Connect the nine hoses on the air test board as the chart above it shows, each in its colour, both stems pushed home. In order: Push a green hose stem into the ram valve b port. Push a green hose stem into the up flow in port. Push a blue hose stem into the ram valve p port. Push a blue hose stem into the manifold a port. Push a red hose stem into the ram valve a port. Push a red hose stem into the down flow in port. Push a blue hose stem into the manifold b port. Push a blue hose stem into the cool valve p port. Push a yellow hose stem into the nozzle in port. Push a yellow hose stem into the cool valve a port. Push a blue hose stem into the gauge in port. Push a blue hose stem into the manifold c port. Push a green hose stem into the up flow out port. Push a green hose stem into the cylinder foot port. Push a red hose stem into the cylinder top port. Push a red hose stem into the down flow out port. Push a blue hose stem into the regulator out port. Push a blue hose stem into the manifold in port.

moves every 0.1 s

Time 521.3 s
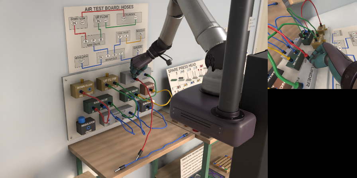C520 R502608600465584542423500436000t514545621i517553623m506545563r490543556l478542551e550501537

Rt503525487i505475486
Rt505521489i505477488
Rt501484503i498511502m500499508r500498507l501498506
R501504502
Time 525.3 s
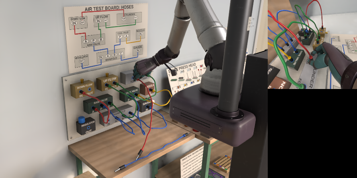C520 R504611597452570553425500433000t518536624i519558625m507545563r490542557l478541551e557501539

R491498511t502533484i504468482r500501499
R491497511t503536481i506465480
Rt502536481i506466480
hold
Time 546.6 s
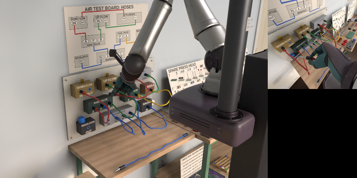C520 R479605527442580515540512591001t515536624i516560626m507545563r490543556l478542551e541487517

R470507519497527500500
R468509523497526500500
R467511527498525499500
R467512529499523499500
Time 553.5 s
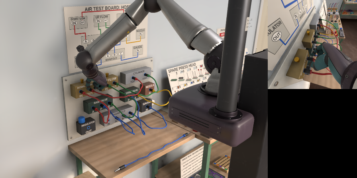C520 R452607553455579541579514560010t514531624i515568626m507543565r490541558l478539553e521506522

R532480475501490499500i500497500m500500504r500501505l500500503
R538485473501484499500m500500502r500499505l500501503e531467494
R541492470501478499500m500500502r500499505l500500503e533467494
R543497470501475499500m500500502e533470494
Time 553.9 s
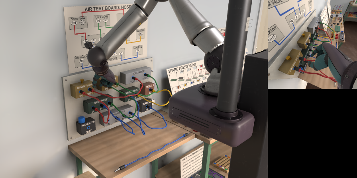C520 R462601544450579535570513571010t515529624i515565626m506543571r490540565l478540558e530496520

R542504470502474499500m500500502
R541510470502474499500m500500502l500500501
R539517471502474499500m500500502
R537522473502474499500m500501502
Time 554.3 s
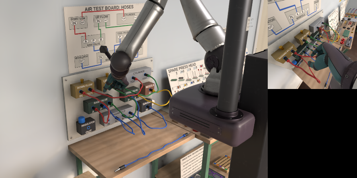C520 R474603535443579522548510587010t515529624i515565626m507543573r490540566l478539559e537489518

R535528475502474499500
R532533477501474499500
R528538479501473500500l501500500
R524541481501473500500e495538535
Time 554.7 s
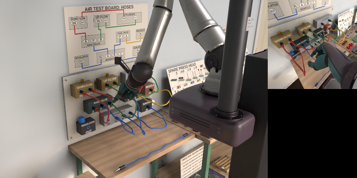C520 R484613528440580508522508597010t515529624i515565626m507544574r490540566l478539559e538493522

R520544481502473500500e493546539
R516545482502474501500e492552539
R512547482502474501500
R510548483502474501500
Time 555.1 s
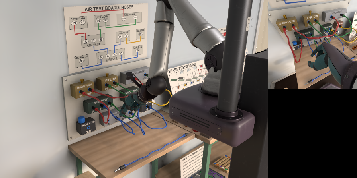C520 R489627522440580492494506600010t515529624i515565626m507544574r490540566l479539559e535507534

R507550483502473501500
R506551483502473501500
R504551484502473502500
R503551484501473502500
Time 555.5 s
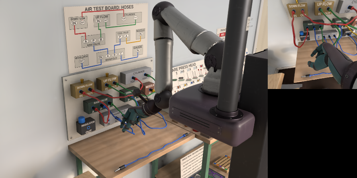C520 R491642516444579477467503594010t515529624i515565626m507544574r490540566l479539559e532524542

R502551484501473502500
R502553483502474501500
R501557481502476501500
R501560480502479501500
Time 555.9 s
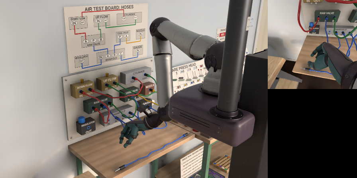C520 R491659511451579464442501582010t515529624i515565626m507544574r490540566l479539559e530540545

R500555482501486501500
R501546485500492501500
R501529490500496500500
R501515494
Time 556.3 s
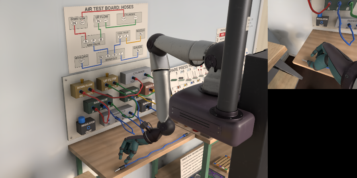C520 R491674506455579458432500574010t515529624i515565626m507544574r490540566l479539559e528556544

hold
R501501499500500500500
hold
hold
R501504500t500502500i500498500
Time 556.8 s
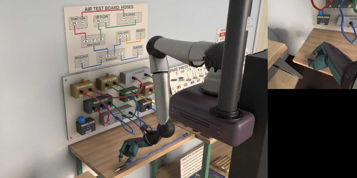C520 R491675505455579458432500573010t515529624i515565626m507544574r490540566l479539559e528557544

R501508500t500501500i500499500
R501513499i500499500
R501514500500499500500
R501513499
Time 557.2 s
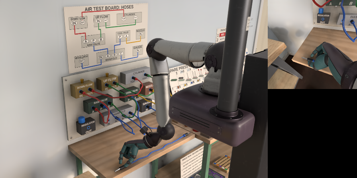C520 R491679505455579458432500573009t515530624i515564626m507544574r490540566l479539559e528561544

R501510500
R501507500
hold
hold
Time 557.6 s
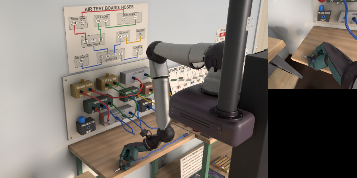C520 R491681505456579457431500573008t515530624i515564626m507544574r490540566l479539559e528563543

hold
Rt500505500i501494500
hold
Ri500494500
Rt499501499i500498499
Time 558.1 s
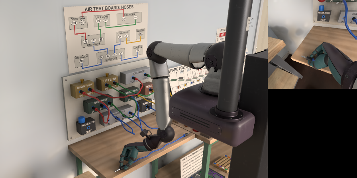C520 R491681505456579457431500573004t516533625i516560626m507544574r490540566l479539559e528563543

Rt499508497i501491497m500500499r500500499l500500499
Rt501515495i503485494m500500497r500500497l500500497
Rt501517494i503484494
Rt500514495i502487495m500500497r500500497
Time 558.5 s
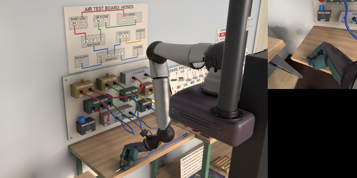C520 R491682505456579457431500573002t516534624i516558625m507544572r490540564l479539557e528563543

Rt500508498i501493498m500500497r500500497l501501498
Rm500500497l501501498
Rm500500497r500500497l501501498
Ri501492497m500500497r500500497l500500498
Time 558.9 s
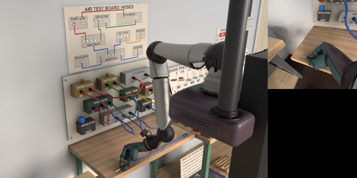C520 R491682505456579458431500573003t516534624i516559626m507544569r490540561l479540555e528563543

hold
Rm500500497r500501497l500500498
hold
R500500499m500500497l500501498
hold
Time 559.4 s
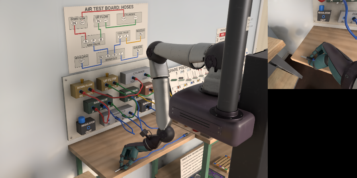C520 R491682505456579458431500573003t516534624i516559625m507544564r490541557l479541552e528563543

Rm500501498r499501499l500501499
hold
Rt500509497i501491497r499502499
Rt500511497i501489497
Rt501513496i502487496
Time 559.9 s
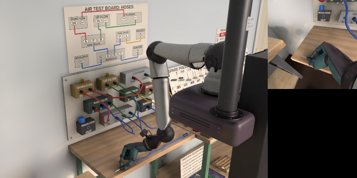C520 R491682505456579458431500573003t516534624i516559625m507545563r490543556l478542551e528563543

Rt500508498i501492498
R499500499t501511497i502489496
R495499497t500508498i501492497
R488499492t501510497i502490496
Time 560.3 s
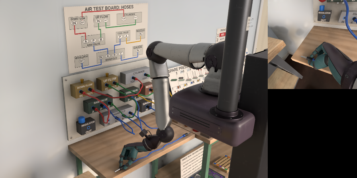C520 R490681505456579457431500573003t516534624i516558625m507545563r490543556l478542551e528563543

R478498487t501512496i502488496
R470498482t500508498i501492498
R464498479
R462499478
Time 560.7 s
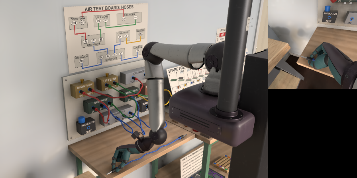C520 R481681500456579457431500573003t515534624i516559626m507545563r490543556l478542551e523563540

R462499478t501508498
R466500480
R473500484
R483501490
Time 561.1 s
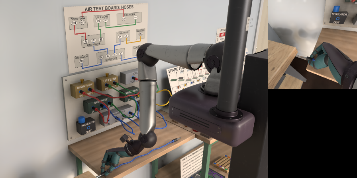C520 R471681494456579458431500573003t516534624i516559626m507545563r490543556l478542551e517564535

R491500494
hold
hold
hold
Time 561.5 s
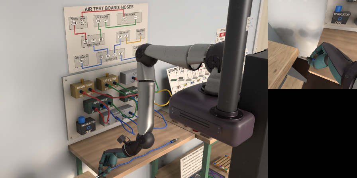C520 R469682493456579458431500573003t516534624i516559626m507545563r490543556l478542551e516564534

hold
Rt500504499i500496499
Rt501500500i500499500
Rt500498500i500502500
Rt500496500i500504500
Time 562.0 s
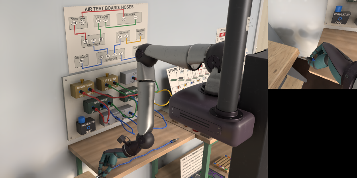C520 R469682493456579458431500573005t516533625i515560626m507545563r490543556l478542551e516564534

hold
Rm500500501
Rm500501504r500500503l500499501
Rt499500500m500499507r500499504l501498505
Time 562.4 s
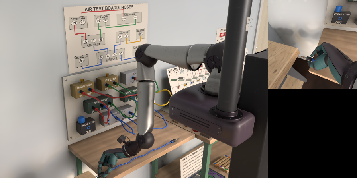C520 R469682493456579458431500573010t516530625i516563626m507545563r490543556l478542551e516564534

Rm500497506r500498507l500498504
R500500499m499499506
R500501499m499500502r500500503l501498503
Rm500500502r500500502l501499503
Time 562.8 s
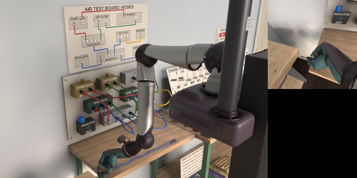C520 R469682493456579458431500573009t515530625i516564626m506544571r490541563l478539556e516564534

Rm500500502r500500502
hold
Rm500500502r500499501l500500501
Rr500499501
Rm500500501l500501501
Rt500506500i500493500
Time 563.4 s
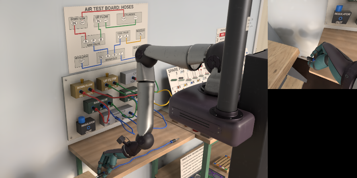C520 R469682493456579458431500573009t515530625i516563626m506543574r490540566l478539559e516564534

hold
Ri501492499l501500501
Rt500504499i501494498
Rt501511496i502487495m500500498r500501498l501500499
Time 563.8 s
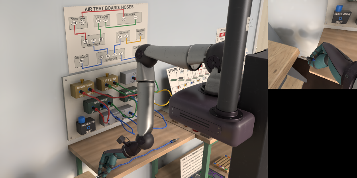C520 R469682493456579458431500573004t515532625i516558626m506543574r490540566l479539560e516564534

Rt502518493i503482493m500500497r500500497l501500497
Rt502520492i503481492m500500497
Rt502520493m500500497r500500497l501500497
Rm500500497r500500497
Rt502519494m500500497l500500498
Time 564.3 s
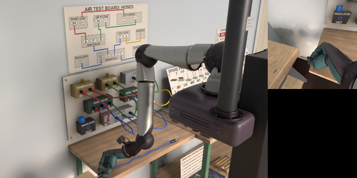C520 R469682493456579458431500573002t515534624i516557626m506544569r490540561l479539555e516564534

Rm500500497r500500497l500500498
hold
Rm500500497r500501497l500501498
R501497500500501501500
R500493502
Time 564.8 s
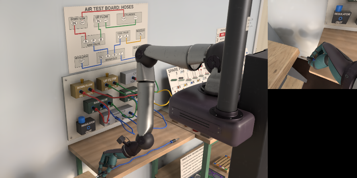C520 R469682493455579458432500573002t515534624i516557626m507544566r490541558l479540553e516564534

R498486504500503501500t503519493m500500497r500501498l500501499
R495477507500505502500
R489469508499507503500
R483464508500510506500m500501499r500501499l500501499
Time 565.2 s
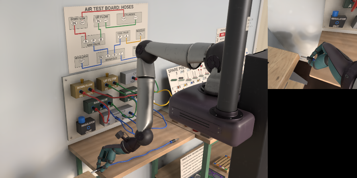C520 R466675495451578460435499576002t515534624i516557626m507544563r490541557l478541552e516560535

R478464506501513509500
R477467504503516511500
R481474505506518510500
R488482508509520508500
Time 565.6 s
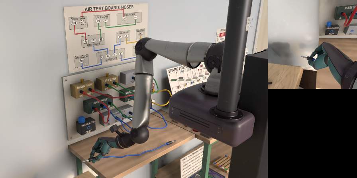C520 R459665497438573471449490586003t515534624i516558626m507545563r490542556l478542551e515558534

R493489510511522505500
R497492512512523504500
R499494512512524503500
R500495513512524503500
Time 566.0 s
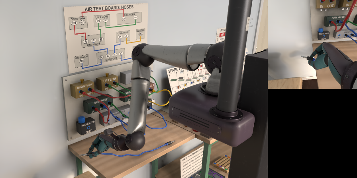C520 R457663501431572496472478593003t515534624i516558626m507545563r490542556l478542551e512563530

R501496514512524502500
R502497515512524500500
R504497517511524499500
R505497518511524497500
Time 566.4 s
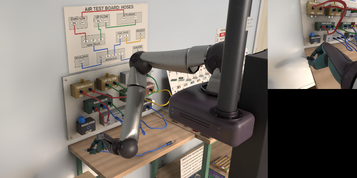C520 R457662507433571522496466594003t515534624i516558626m507545563r490542556l478542551e510570526

R506497519510525497500
R506498520510525497500
R506498520510525497500
R506498521510525496500e493516484
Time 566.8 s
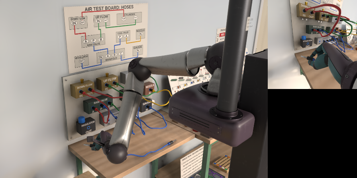C520 R458661514443570543516457589003t515534624i516558626m507545563r490542556l478542551e509576522

R505498521509525496500e489510481
R503498522508525496500e486505478
R502498523507525495500e485500478
R500498525505525495500e485498478
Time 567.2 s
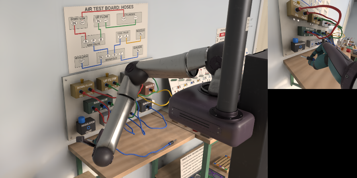C520 R460661522462567564538448576003t515534624i516558626m507545563r490542556l478542551e505578517

R499497527503525494500e485495479
R497496530501525494500e485493479
R496496531500525493500e486494478
R494497531499524494500e487498477
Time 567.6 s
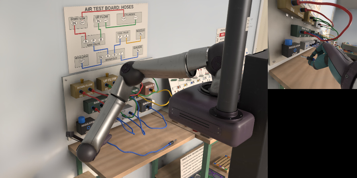C520 R460661532485567573553443563003t515534624i516558626m507545563r490542556l478542551e501577510

R492497529499521495500e491502479
R490497526499515496500
R489497522499510498500
R491498516
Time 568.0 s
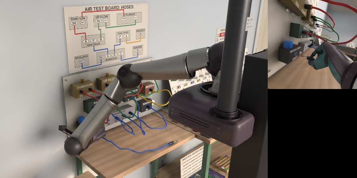C520 R457660539499568573560441555003t515534624i516558626m507545563r490542556l478542551e498578505

R494499511
hold
hold
hold
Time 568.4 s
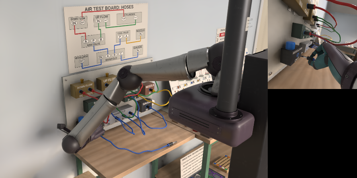C520 R455660542501568573561441554003t515534624i516558626m507545563r490542556l478542551e498579504

hold
hold
hold
hold
R502498500
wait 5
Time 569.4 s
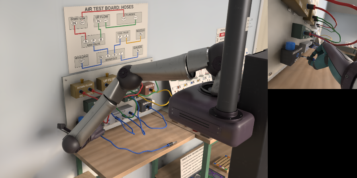C520 R455660542501568573561441554003t515534624i516558626m507545563r490542556l478542551e498579504

R500500503499503499500
R498501506499505499500
R495502509499506499500
R494501511499505499500
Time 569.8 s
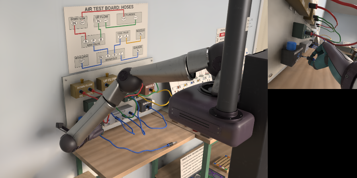C520 R454661544505569573562441551003t515534624i516558626m507545563r490542556l478542551e498581502

R494500511
R495499509
hold
R498499504
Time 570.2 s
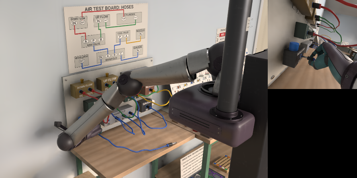C520 R453661545507569572563441550002t514534624i516558626m507545563r490542556l478542551e498584499

hold
R499499504
hold
hold
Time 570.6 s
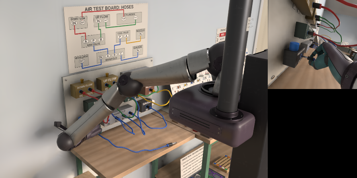C520 R453661545507569572563441550002t513535624i516558626m507545563r490542556l478542551e499584499

R501499501
R503499499
R506499496t505519494i503481493r499501500
R508499494
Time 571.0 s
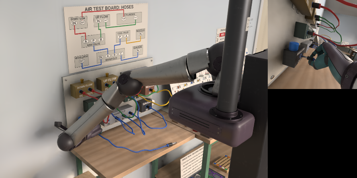C520 R453661545507569572563441550002t515534624i516558626m507545563r490542556l478542551e499583500

R509498492
R509498491
hold
hold
